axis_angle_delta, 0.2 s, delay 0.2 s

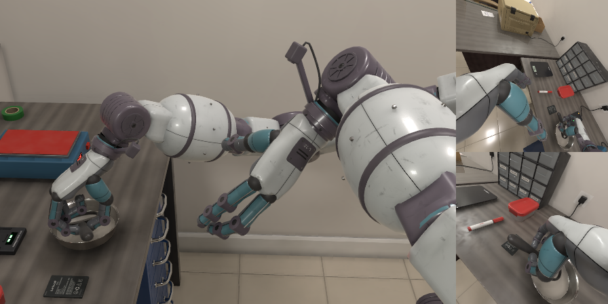R 986 20 77, -8 23 -97, 94 33 0, 3, tips 24 40 132, 29 72 134, 9 56 78. L 696 166 323, 73 -37 -58, -17 -91 37, 119, tips 21 14 152, 30 -130 154, 6 -130 154. Camera 659 834 823, 3 -83 -55, -100 -4 0

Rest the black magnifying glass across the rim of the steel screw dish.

right position: 0.1 0.0 -2.6; rotation: -0.85 0.52 0.00 0.5; gripper: 0.0; thumb: 0.3 1.4 -0.6; index: 0.1 -1.3 -0.7; middle: 0.0 0.0 0.0
left position: 0.0 0.0 0.0
